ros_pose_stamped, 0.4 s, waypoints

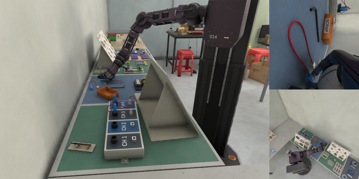R 318 -615 12, 40 -58 -71, 82 57 0, 2, tips 13 28 104, 13 50 106, 6 36 59, -8 34 53, -18 33 48. Base. Camera 1150 202 460, -74 -53 -41, -58 82 0
pose: {position: {x: 0.3178, y: -0.6153, z: 0.0118}, orientation: {x: 0.428, y: 0.819, z: -0.176, w: 0.338}}
gripper: {position: 0.0021}
thumb: {thumb_x: 0.0129, thumb_y: 0.0283, thumb_z: 0.1043}
index: {index_x: 0.0131, index_y: 0.0496, index_z: 0.1057}
middle: {middle_x: 0.0057, middle_y: 0.0363, middle_z: 0.0594}
ring: {ring_x: -0.0083, ring_y: 0.0338, ring_z: 0.0531}
little: {little_x: -0.0178, little_y: 0.0329, little_z: 0.0480}
base: {forward: 0.0000, left: 0.0000, turn_left: 0.000}

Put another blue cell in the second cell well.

pose: {position: {x: 0.3162, y: -0.6143, z: 0.1149}, orientation: {x: 0.445, y: 0.814, z: -0.156, w: 0.339}}
gripper: {position: 0.0000}
thumb: {thumb_x: 0.0128, thumb_y: 0.0378, thumb_z: 0.1015}
index: {index_x: 0.0150, index_y: 0.0376, index_z: 0.1017}
middle: {middle_x: 0.0057, middle_y: 0.0364, middle_z: 0.0558}
ring: {ring_x: -0.0082, ring_y: 0.0338, ring_z: 0.0499}
little: {little_x: -0.0174, little_y: 0.0332, little_z: 0.0454}
base: {forward: -0.0002, left: 0.0001, turn_left: -0.001}
